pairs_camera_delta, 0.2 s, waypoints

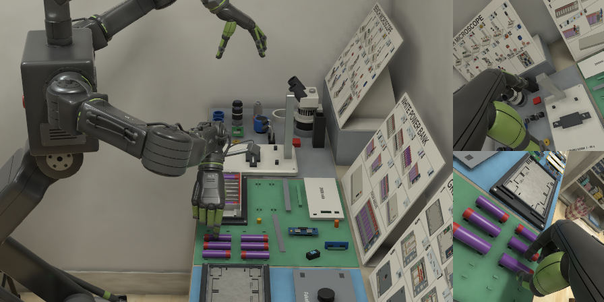R -24 183 1784, 0 90 43, -2 43 -90, 10, tips 15 29 124, 15 65 126, 6 43 74, -10 40 66, -21 39 59. L 38 -262 2028, -1 90 43, -98 7 -16, 96, tips 15 12 123, 21 -106 124, 4 -106 125, -13 -107 122, -28 -104 102. Base. Camera 1743, 1 -90 -43

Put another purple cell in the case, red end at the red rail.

R: position x=+2 y=+10 z=+6 rotation rx=+0.1 ry=-0.9 rz=-0.2 grip=-1 thumb thumb_x=+0 thumb_y=+0 thumb_z=+0 index index_x=+0 index_y=+1 index_z=+0 middle middle_x=+0 middle_y=+0 middle_z=-1 ring ring_x=+0 ring_y=+0 ring_z=+0 little little_x=+1 little_y=+0 little_z=+0 | L: position x=+0 y=+0 z=+0 rotation rx=+0.0 ry=+0.0 rz=+0.0 | base forward=+0 left=+0 turn_left=+0.0
